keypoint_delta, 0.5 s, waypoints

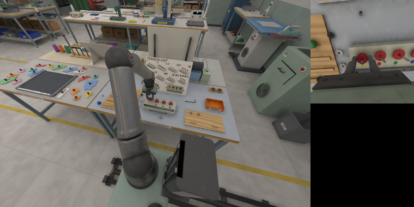R -44 668 621, 0 100 0, 97 0 -23, 36. Base. Camera 735, 0 77 64, 100 0 0

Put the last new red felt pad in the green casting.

R499512498488500507516500501
